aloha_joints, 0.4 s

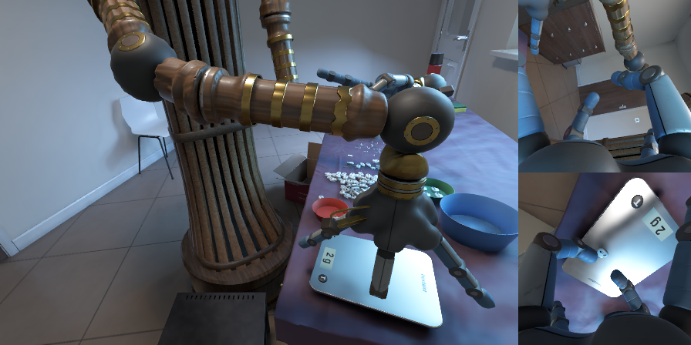R joints 5 59 -76 53 58 -82 -77, 777 39 56, -1 0 -100, -56 83 0, 36, tips 0 -28 163, 143 0 160, 0 28 163, -143 0 160. L joints -15 10 44 100 91 -114 139, 571 159 288, 8 -100 1, 49 5 87, 36, tips 0 28 179, 146 0 158, 0 -27 178, -144 0 160. Torso joints 384. Camera 968 -260 446, -81 35 -48, 44 89 -9
[-0.268, 0.173, 0.762, 1.750, 1.595, -1.993, 2.420, 0.18, 0.000, 0.028, 0.179, 0.146, 0.000, 0.158, 0.000, -0.027, 0.178, -0.144, 0.000, 0.160, 0.084, 1.038, -1.332, 0.928, 1.009, -1.432, -1.351, 0.19, 0.000, -0.028, 0.163, 0.143, 0.000, 0.160, 0.000, 0.028, 0.163, -0.143, 0.000, 0.160, 0.384]

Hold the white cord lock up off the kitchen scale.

[-0.268, 0.172, 0.762, 1.749, 1.595, -1.993, 2.420, 0.18, 0.000, 0.028, 0.178, 0.146, 0.000, 0.158, 0.000, -0.028, 0.179, -0.146, 0.000, 0.157, 0.062, 1.027, -1.328, 0.885, 1.000, -1.397, -1.366, 0.19, 0.000, -0.028, 0.163, 0.147, 0.000, 0.157, 0.000, 0.028, 0.163, -0.147, 0.000, 0.157, 0.384]
